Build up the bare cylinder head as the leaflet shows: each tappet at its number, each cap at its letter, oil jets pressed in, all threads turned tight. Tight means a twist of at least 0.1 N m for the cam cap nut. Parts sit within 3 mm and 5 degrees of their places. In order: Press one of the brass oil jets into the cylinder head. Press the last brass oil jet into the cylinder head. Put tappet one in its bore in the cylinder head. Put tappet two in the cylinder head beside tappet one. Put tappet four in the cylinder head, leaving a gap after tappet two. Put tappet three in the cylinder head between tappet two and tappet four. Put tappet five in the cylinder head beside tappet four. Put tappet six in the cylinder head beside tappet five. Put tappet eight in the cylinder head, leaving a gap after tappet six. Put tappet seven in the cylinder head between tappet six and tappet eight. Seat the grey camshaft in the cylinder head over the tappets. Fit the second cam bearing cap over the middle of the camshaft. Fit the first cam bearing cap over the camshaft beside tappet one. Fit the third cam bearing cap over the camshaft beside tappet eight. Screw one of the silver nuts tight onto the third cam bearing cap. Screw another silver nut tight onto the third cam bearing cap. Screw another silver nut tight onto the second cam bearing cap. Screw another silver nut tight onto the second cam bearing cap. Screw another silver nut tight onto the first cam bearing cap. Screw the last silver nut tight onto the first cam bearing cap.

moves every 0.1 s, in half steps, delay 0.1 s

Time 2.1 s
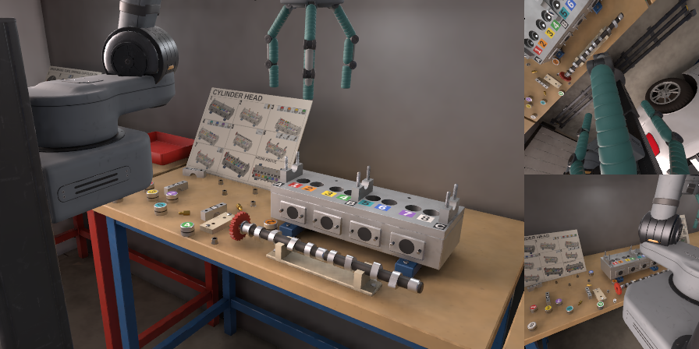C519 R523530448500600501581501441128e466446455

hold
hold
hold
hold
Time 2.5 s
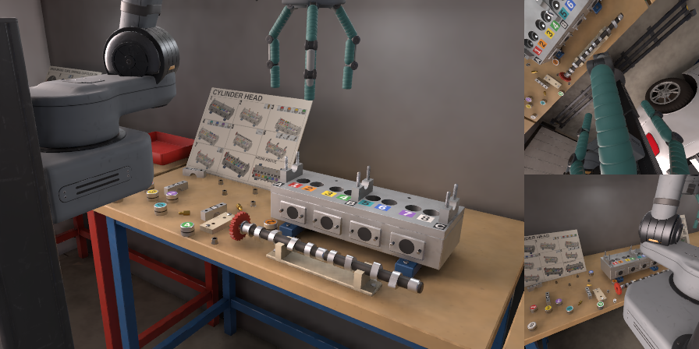C519 R524530447500600501581501441128e467446455

hold
R500502500
R500510500e500510500
R500526500e500528500
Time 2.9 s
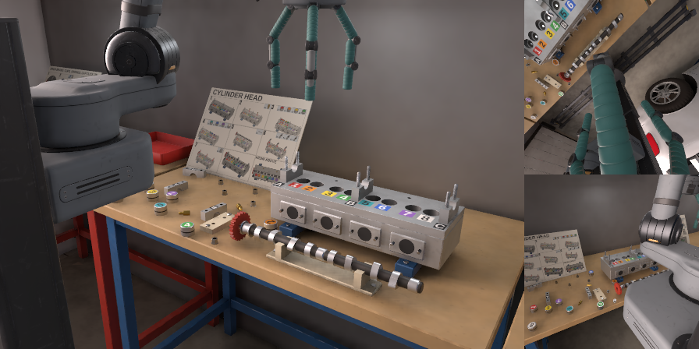C519 R524530447500600501581501441128e467446455

R500542500e500540500
R500552500e500544500
R500550500e500542500
R500544500e500542500
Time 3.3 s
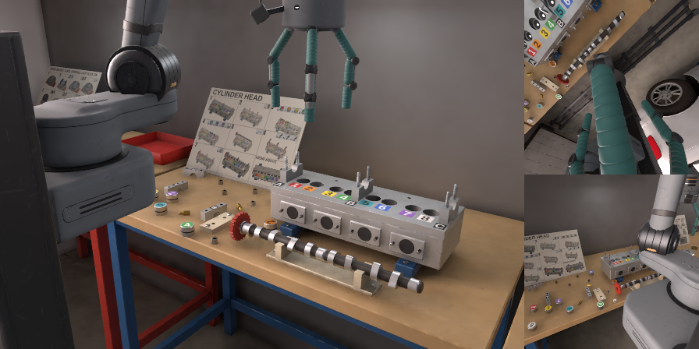C519 R524540447499600501581501441128e467453455

R500540500e500540500
R500534500e497540500
R500520500e497534500
hold
